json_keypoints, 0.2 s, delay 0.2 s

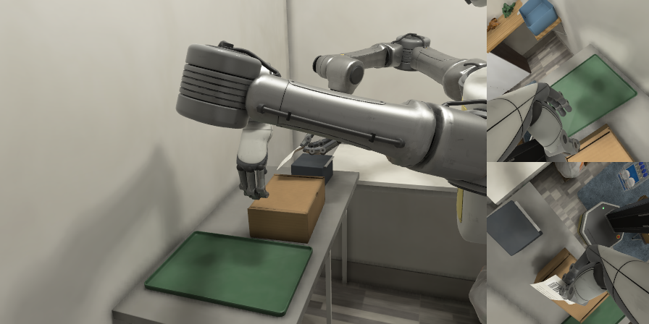R 568 -192 184, 77 33 -55, -56 -6 -82, 0, tips 17 41 134, 24 52 135, 6 54 135, -11 51 132. L 582 91 191, 5 -45 -89, 13 -88 46, 54, tips 13 -15 134, 25 -86 135, 7 -85 135, -11 -86 131. Base. Camera 153 867 565, 48 -81 -34, -87 -48 -9
{"right": {"points": [476.4, -232.0, 249.9, 574.0, -191.8, 191.9, 562.7, -193.1, 175.4], "thumb": [16.9, 40.8, 134.3], "index": [24.3, 51.9, 135.0], "middle": [6.5, 54.0, 135.1], "ring": [-11.3, 51.2, 131.6]}, "left": {"points": [575.5, 145.5, 297.9, 586.7, 58.5, 208.0, 576.7, 123.8, 174.2], "thumb": [12.7, -15.1, 134.5], "index": [25.0, -85.7, 135.4], "middle": [6.8, -85.2, 135.1], "ring": [-11.5, -86.2, 131.3]}, "base": [0.0, 0.0, 0.000]}

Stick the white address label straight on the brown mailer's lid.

{"right": {"points": [490.9, -148.8, 248.5, 587.2, -105.5, 190.5, 576.0, -107.1, 174.1], "thumb": [17.0, 56.8, 128.0], "index": [22.8, 44.3, 131.1], "middle": [5.8, 50.2, 132.5], "ring": [-11.3, 51.8, 131.5]}, "left": {"points": [576.3, 147.0, 297.9, 587.5, 60.0, 208.1, 577.5, 125.2, 174.3], "thumb": [13.1, -15.3, 134.5], "index": [25.0, -85.9, 135.4], "middle": [6.7, -85.3, 135.1], "ring": [-11.5, -86.3, 131.3]}}
